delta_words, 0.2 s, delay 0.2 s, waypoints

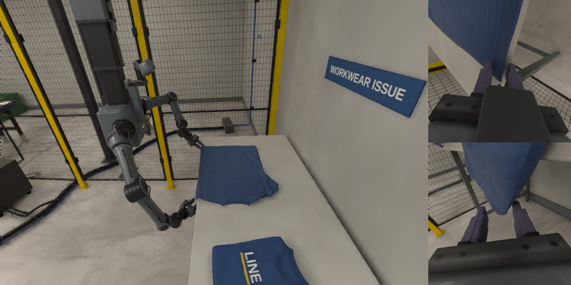R -164 1016 995, 50 17 85, 86 0 -51, 44. L -146 903 1516, 71 71 0, -71 71 1, 27. Base. Camera 1713, -2 49 87, 100 5 0

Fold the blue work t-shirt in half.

R right 4 down 2 away 10 tipaway 0 L right 10 up 10 tipaway 0 B500500500
